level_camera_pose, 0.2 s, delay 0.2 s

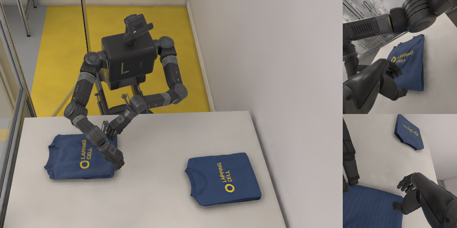R -173 1583 1020, -15 99 4, 96 16 -25, 40, tips 15 20 124, 21 74 126, 4 74 125, -12 75 122, -28 77 110. L -181 1582 1193, -13 99 -9, 80 16 57, 40, tips 15 -19 124, 21 -74 125, 4 -74 125, -13 -74 122, -28 -77 109. Base. Camera 2465, 6 76 65, 100 -8 0
R457896505485599504596516475040t500500500i500500500m500500500r500500500l500500500 L455896548487599491580516557040t500500500i500500500m500500500r500500500l500500500 B500500500

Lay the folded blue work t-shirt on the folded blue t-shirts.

R458904505484599504597516480040t500499500r500499500 L456904548487599492581516556040
